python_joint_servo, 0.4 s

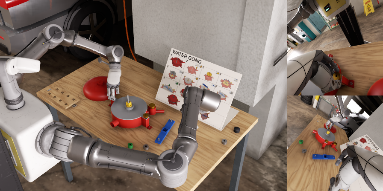R joints 47 79 -33 99 112 -73 -39, 613 -401 174, 0 1 -100, 39 92 1, 24, tips 15 23 122, 17 78 124, 7 47 80, -11 44 72. L joints 98 38 -125 66 -16 74 52, 618 99 80, 0 0 -100, 78 62 0, 22, tips 15 -31 134, 26 -69 135, 6 -69 135, -11 -47 60. Torso joints 676. Base. Camera -378 -1061 1273, 57 54 -62, 66 -75 -3
right.servo_j([0.821, 1.372, -0.569, 1.724, 1.952, -1.266, -0.686])
right.gripper.move(0.024)
right.move_thumb(0.015, 0.023, 0.122)
right.move_index(0.017, 0.078, 0.124)
right.move_middle(0.007, 0.047, 0.080)
right.move_ring(-0.011, 0.044, 0.072)
left.servo_j([1.711, 0.659, -2.189, 1.150, -0.281, 1.286, 0.904])
left.gripper.move(0.022)
left.move_thumb(0.015, -0.031, 0.134)
left.move_index(0.026, -0.069, 0.135)
left.move_middle(0.006, -0.069, 0.135)
left.move_ring(-0.011, -0.047, 0.060)
torso.move(0.676)
base.move(0.000, 0.000, 0.000)

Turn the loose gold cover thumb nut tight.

right.servo_j([0.819, 1.372, -0.568, 1.724, 1.953, -1.265, -0.688])
right.move_thumb(0.014, 0.022, 0.122)
left.servo_j([1.760, 0.882, -2.234, 1.562, -0.136, 0.609, 1.450])
left.gripper.move(0.037)
left.move_thumb(0.014, -0.023, 0.134)
left.move_index(0.026, -0.079, 0.135)
left.move_middle(0.006, -0.077, 0.135)
left.move_ring(-0.011, -0.045, 0.065)
